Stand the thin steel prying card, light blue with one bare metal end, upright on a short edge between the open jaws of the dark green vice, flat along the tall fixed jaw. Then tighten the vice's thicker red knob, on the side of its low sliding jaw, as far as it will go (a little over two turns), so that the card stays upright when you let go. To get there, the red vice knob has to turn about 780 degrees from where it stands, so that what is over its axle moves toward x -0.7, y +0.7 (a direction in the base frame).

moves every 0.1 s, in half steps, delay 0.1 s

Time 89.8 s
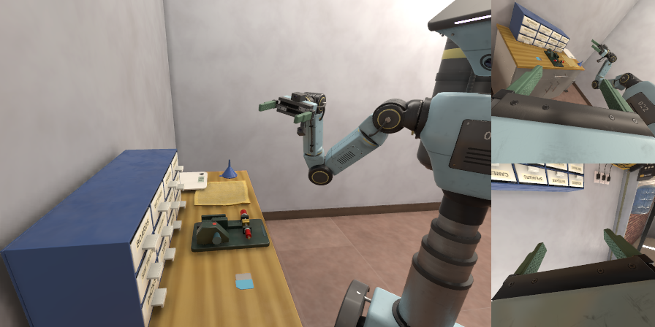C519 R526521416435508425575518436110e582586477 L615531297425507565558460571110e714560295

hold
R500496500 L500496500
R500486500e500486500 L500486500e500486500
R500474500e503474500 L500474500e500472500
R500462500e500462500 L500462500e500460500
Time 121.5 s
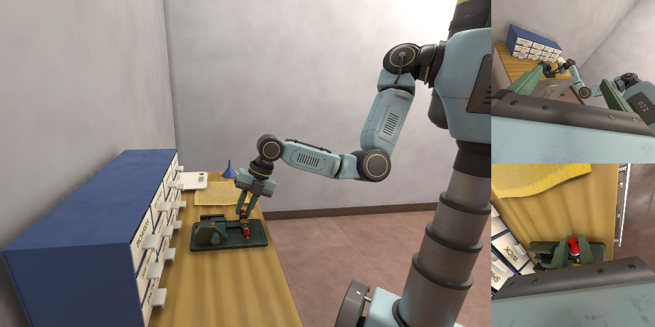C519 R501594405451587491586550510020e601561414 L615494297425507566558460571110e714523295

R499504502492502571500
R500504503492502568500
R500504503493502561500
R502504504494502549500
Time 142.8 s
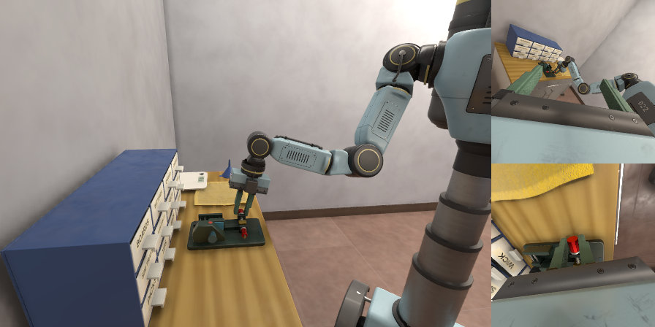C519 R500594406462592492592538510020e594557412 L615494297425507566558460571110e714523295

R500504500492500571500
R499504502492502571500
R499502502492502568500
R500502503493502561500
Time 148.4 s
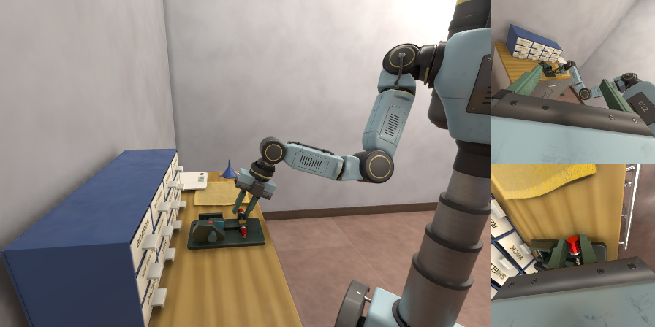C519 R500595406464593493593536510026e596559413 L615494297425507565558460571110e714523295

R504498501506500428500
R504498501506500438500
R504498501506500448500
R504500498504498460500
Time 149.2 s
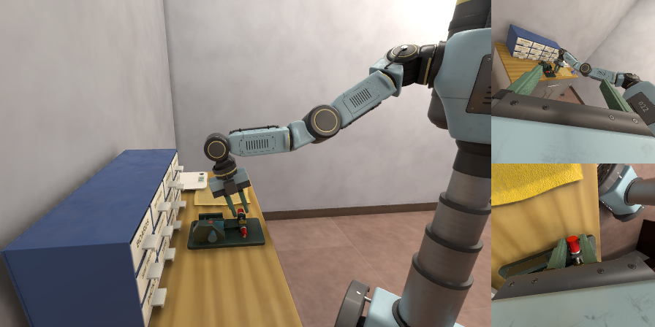C519 R501595406531595499595469510026e557529418 L615494297425507565558460571110e714523295

hold
hold
hold
R499502502500502500500
R498502503
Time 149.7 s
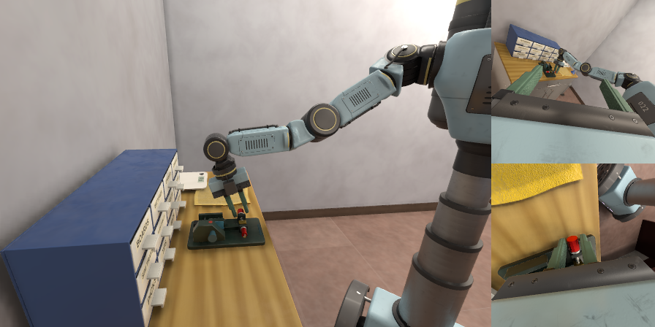C519 R501595406531595499595469510026e556528418 L615494297425507565558460571110e714523295

R499500504500502500500
R499500504500504500497
R499500502500502503500
R497500500498500509497
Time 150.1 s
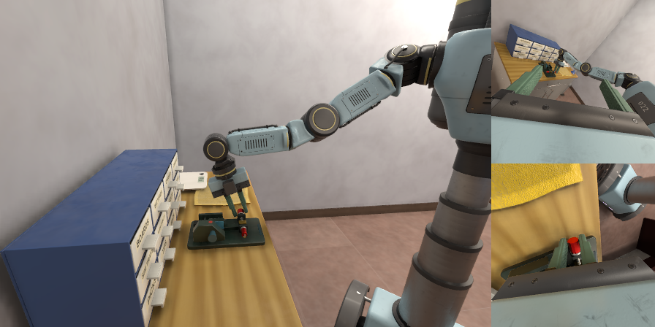C519 R500595407530595499595470508023e556528418 L615494297425507565558460571110e714523295

R498502499498500522500
R497502500497500533497
R498504499497500546500
R498504499496500553500
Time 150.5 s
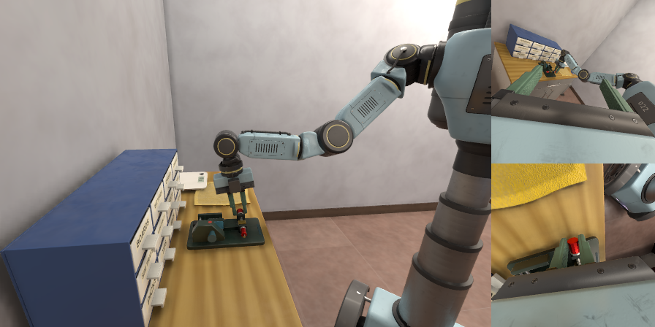C519 R500595407508600497599493509020e570543414 L615494297425507566558460571110e714523295

R498504499495500560496
R498504499495502567508
R498504499494502572500
R498504499494500572500
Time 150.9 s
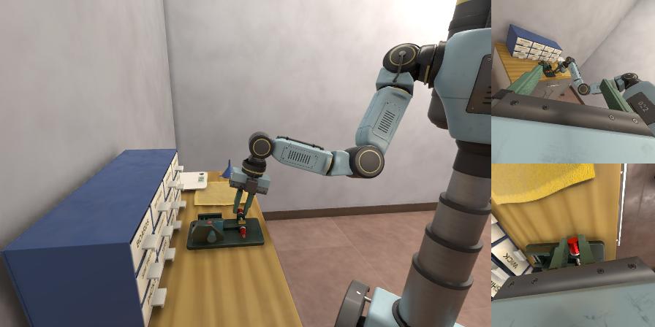C519 R499594407459591492591542508020e595558413 L615494297425507566558460571110e714523295

R497504500494500572500
R497502500494500572500
R500502500495500567500
R502502501495502557500
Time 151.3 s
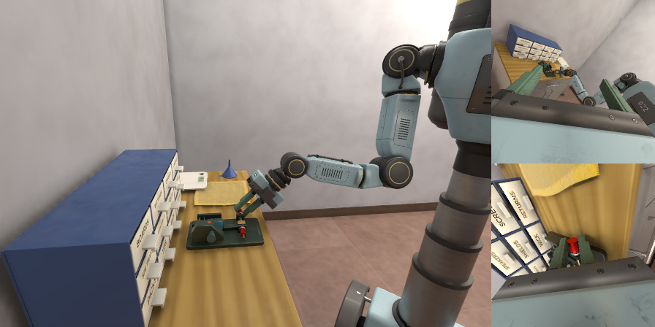C519 R499593407422561488561579505021e614564417 L615494297425507566558460571110e714523295

R503502500496500543500
R503502500498500529500
R503502500499500514510
R503502500500500500506
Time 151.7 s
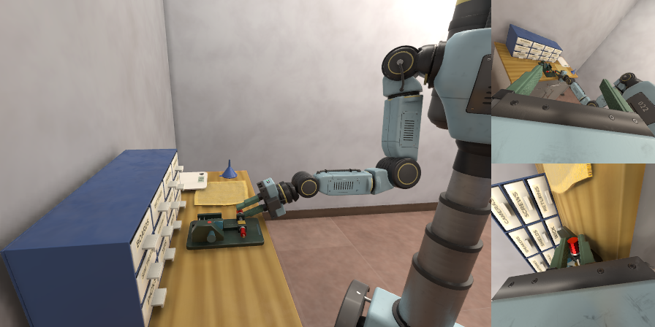C519 R499593407407535487534594503029e624566422 L615494297425507566558460571110e714523295

R500504500501500486500
R498504499503500474500
R498504499505500458500e464494484
R500504500506500441500
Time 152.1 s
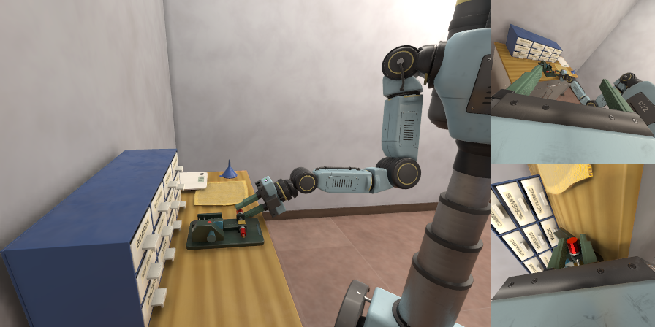C519 R499594406413547488547588504026e622566420 L615494297425507565558460571110e714523295

R502504501505500430500
R503504500506500425500
R504504498507498424500
R506502499507498424500
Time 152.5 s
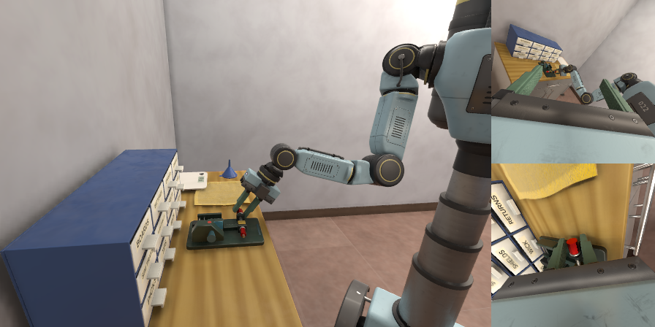C519 R499595407447584491584554507027e605562414 L615494297425507565558460571110e714523295

R506500502506500425500
R506500502506500428500
R504498501507500434500
R504496501505500445500
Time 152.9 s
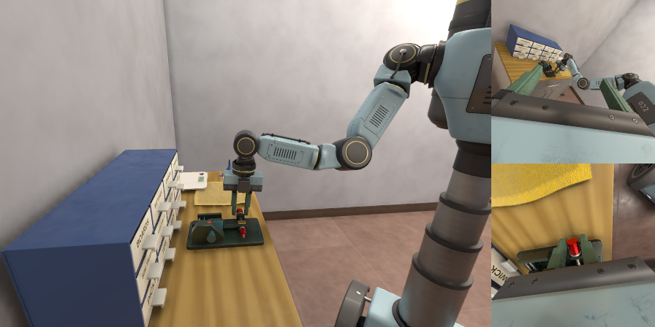C519 R500595407498600496600502509027e578549412 L615494297425507565558460571110e714523295

R504498498503500454500
R504500498503500467500
R503500500502500478497
R503502500499498492496
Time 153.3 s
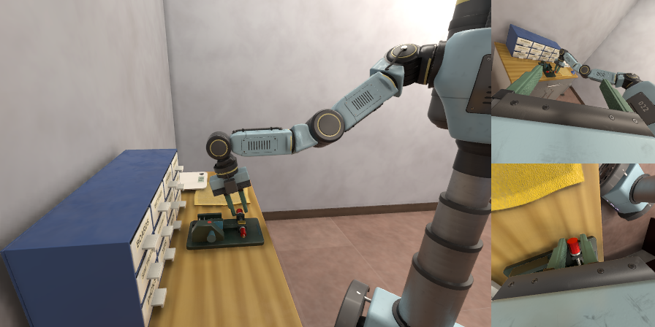C519 R500595407529596499595471508023e557529418 L615494297425507565558460571110e714523295

R500500500499498504497
R501502498498500516500
R501502498497500526497
R501504498497500539500
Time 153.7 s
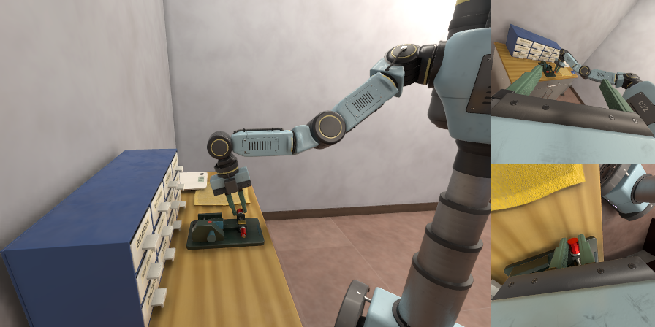C519 R500594407520598498598481508021e564537415 L615494297425507566558460571110e714523295

R500504497495500547500
R500504497495500547496
R498502499498500544508
R498502499497500536500
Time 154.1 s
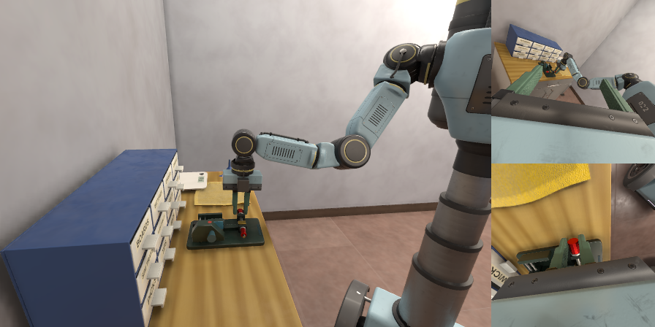C519 R500594407487599495599514508021e581550412 L615494297425507566558460571110e714523295

R498502499497500526510
R500502500497498513507
hold
R500498500
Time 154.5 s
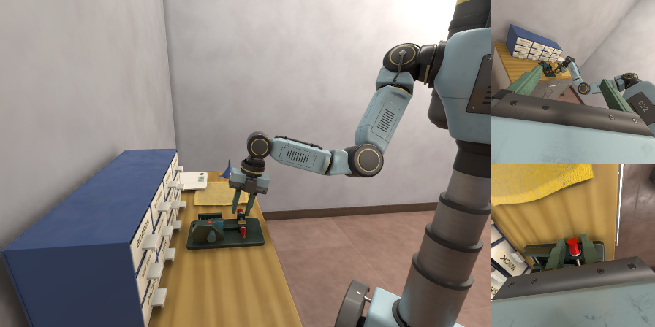C519 R500594407475597493596526509031e587554411 L615494297425507566558460571110e714523295

R501496498
R506486499502500501500
R510474500500500503532
R517460495500502510500
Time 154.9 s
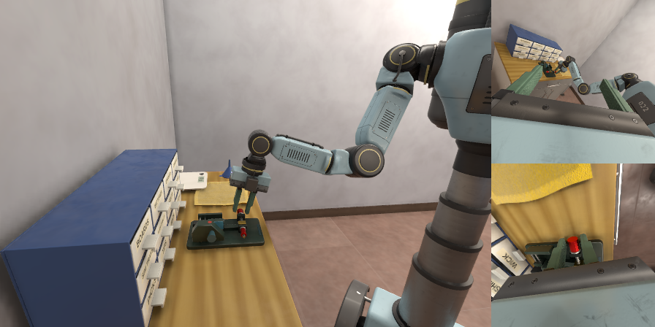C519 R501591407474596494596527509033e588554411 L615494297425507565558460571110e714523295

R527448488499502520500
R535444482499500527500
R536444480496500530500
R528456484497502523500
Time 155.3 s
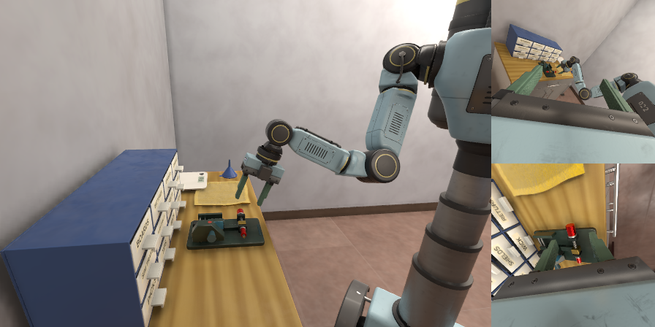C519 R507581404459591493591541508059e597557408 L615494297425507566558460571110e714523295

R516474492499502514500
R507488495499500507500
hold
hold
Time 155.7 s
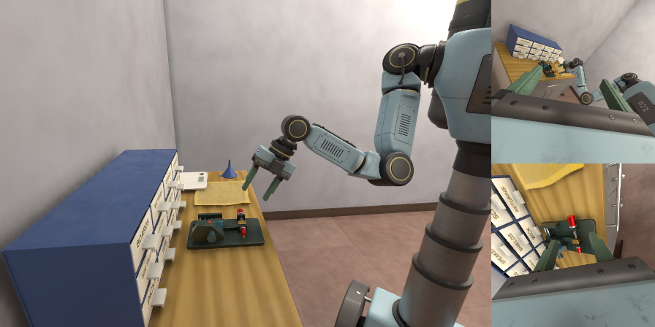C519 R510576402450586492586550507059e606558406 L615494297425507566558460571110e714523295

hold
hold
hold
hold
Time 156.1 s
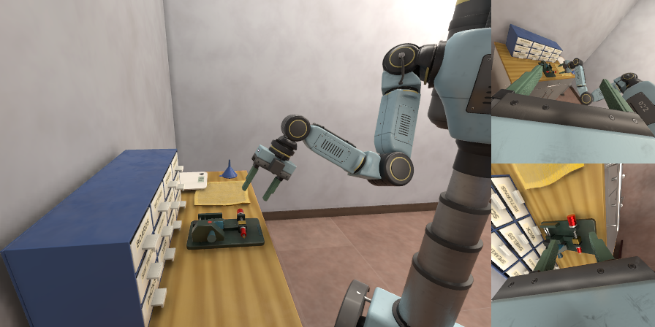C519 R510576402451586492586550507059e606558406 L615494297425507565558460571110e714523295

hold
hold
hold
hold
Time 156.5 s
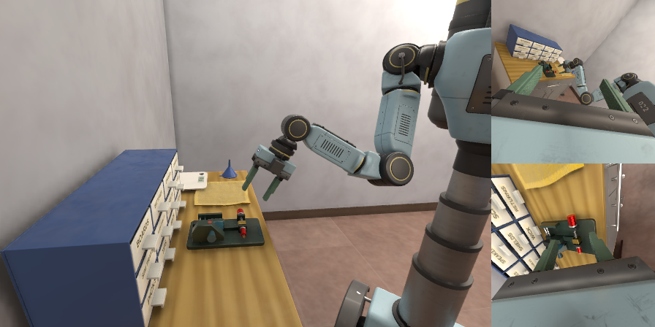C519 R510576402451587492586550507059e606558406 L615494297425507565558460571110e714523295

done
